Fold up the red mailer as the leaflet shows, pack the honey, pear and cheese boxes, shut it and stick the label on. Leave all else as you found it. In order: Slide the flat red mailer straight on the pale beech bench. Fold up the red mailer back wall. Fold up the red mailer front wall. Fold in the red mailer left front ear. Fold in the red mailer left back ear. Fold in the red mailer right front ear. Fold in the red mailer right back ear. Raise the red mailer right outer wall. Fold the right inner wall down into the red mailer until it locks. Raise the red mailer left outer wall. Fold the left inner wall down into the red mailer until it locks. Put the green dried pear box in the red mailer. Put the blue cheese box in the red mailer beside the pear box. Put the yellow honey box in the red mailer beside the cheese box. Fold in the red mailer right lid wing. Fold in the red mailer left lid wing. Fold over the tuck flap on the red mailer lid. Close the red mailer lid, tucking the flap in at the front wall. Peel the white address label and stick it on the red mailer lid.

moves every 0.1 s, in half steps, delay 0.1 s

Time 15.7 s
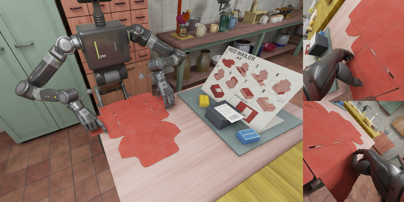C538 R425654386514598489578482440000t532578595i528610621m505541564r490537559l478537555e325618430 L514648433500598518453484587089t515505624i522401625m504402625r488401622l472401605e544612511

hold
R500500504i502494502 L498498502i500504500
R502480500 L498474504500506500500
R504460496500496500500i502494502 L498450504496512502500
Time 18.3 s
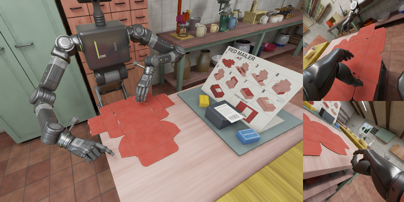C538 R442650343547587485583450474000t532578595i529610621m505541564r490537559l478537555e352620414 L481643441489598486534517592089t515505624i521401625m504402625r488401622l472401605e546613529

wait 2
Lt503498501i501497499m500499500
Lt524486501i503484494m500489500r499496500
Lt549454491i508467483m501468494r497484496l496494497
Lt551426472i511461473m501455484r494471490l489486491
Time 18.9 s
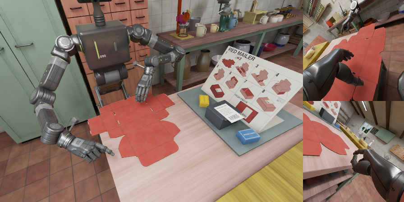C538 R442650343547587485583450474000t532578595i529610621m505541564r490537559l478537555e352620414 L481643441489598486534517592089t522502626i522396624m504399625r487400622l472401605e546613529

Lt530426464i510472478m502457476r492463480l484481484
Lt508451471i506486486m501475481r493469477l485483483
Lt496477486i502493492m501488487l490490488
Lt495490494m500495494r498491490
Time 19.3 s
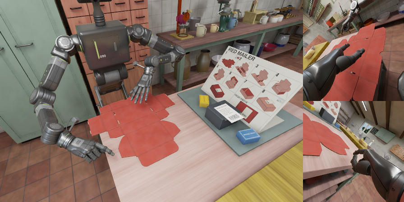C538 R442650343547587485583450474000t532578595i529610621m505541564r490537559l478537555e352620414 L481643441489598486534517592055t574423593i534357597m506348604r479361603l457383592e546613529

Ll497497495
R509502490498496496500 L500512502t498497498l498498496
R526510467497488490500 L500538502l499498497
R541516454495484484500 L500560500
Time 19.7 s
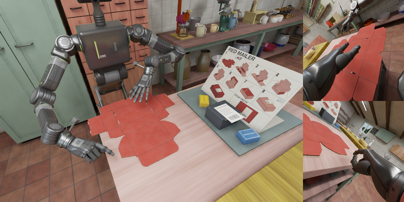C538 R443651342548586485583450475000t532578595i529610621m505541564r490537559l478537555e353621414 L481644442489598485534517592050t569413587i534354593m506343597r477352593l451378585e546613529

R532510470497488488500 L500572500e487518515
L500572500498500498500
R498496500 L500554502492500496500
L498532502484500493500
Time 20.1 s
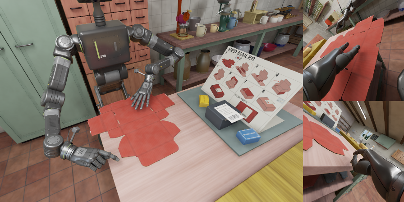C538 R449653336556582488580443482000t532578595i529610621m505541564r490537559l478537555e367620411 L481658441489598486534517592049t569413587i534354593m506343598r477352593l451377583e544617532

L502516498477500489500
L504512496473500484500
L504510494471500482500
L504510492471500482500m500501501
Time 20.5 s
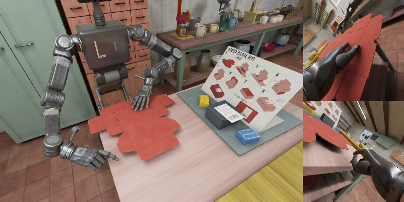C538 R449653336556582488580443482000t532578595i529610621m505541564r490537559l478537555e367620411 L482662440495596471536528589048t569411585i534354593m506342597r477352593l451377583e541621538

L504510492469498482500t500502502
R504498502500498498500 L504508492471498482500
R528492506498494492500 L504506494477498485500m500502502
R556484509497490484500 L504504494485498489500t500502502r500501501
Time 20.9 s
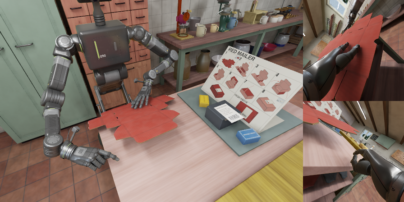C538 R449653336556582488580443482000t532578595i529610621m505541564r490537559l478537555e368620411 L483664438505587452540543581049t569412586i534354593m506342596r477352593l451377583e534627546

R571478514495488478500 L504504496492500494500
R573480516495488478500 Lt500502502
R571478518497490482500 Lm500502503
R571474524499492488500
